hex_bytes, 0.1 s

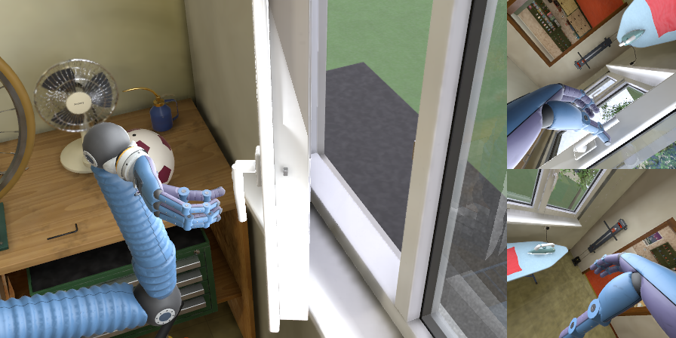R -459 548 334, 0 100 0, 70 0 -71, 116, tips 15 -27 139, 23 111 142, 6 111 142, -11 111 137. L -106 772 886, 98 18 -5, 5 0 100, 44, tips 15 -12 144, 23 -71 142, 6 -71 143, -10 -71 137. Camera 2275, -3 62 78, 100 5 0

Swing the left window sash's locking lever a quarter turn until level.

8008008008008008000008008008008008008008008008008008008007F07F98597FD7EC80E9F780080080080080080080080D7FF8008197FF
